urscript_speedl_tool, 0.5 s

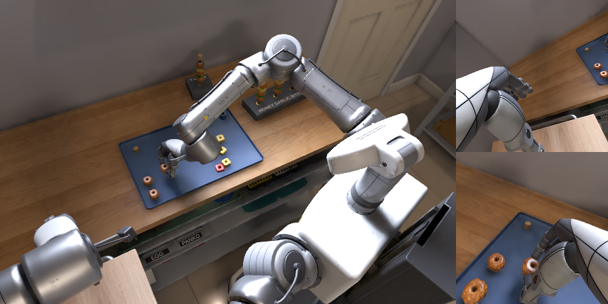R -146 921 601, -29 94 -18, -53 0 85, 13, tips 16 30 122, 18 72 123, 7 47 76, -11 43 67. L -240 643 223, 0 100 0, 69 0 -72, 104, tips 9 10 133, 25 -112 135, 6 -113 135, -11 -113 131. Camera 967, 5 80 59, 100 -6 0

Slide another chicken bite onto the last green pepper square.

speedl(in_tool([-0.145, 0.016, -0.159, 0.00, 0.00, 0.00]), a=5) # right
rq_move(255) # right
set_thumb([0.000, 0.000, 0.000]) # right
set_index([0.000, 0.000, 0.000]) # right
set_middle([0.000, 0.002, -0.005]) # right
set_ring([0.000, 0.002, -0.003]) # right
speedl(in_tool([0.001, 0.000, 0.000, 0.00, 0.00, 0.00]), a=5) # left
rq_move(0) # left
set_thumb([0.000, 0.000, 0.000]) # left
set_index([0.000, 0.000, 0.000]) # left
set_middle([0.000, 0.000, 0.000]) # left
set_ring([0.000, 0.000, 0.000]) # left
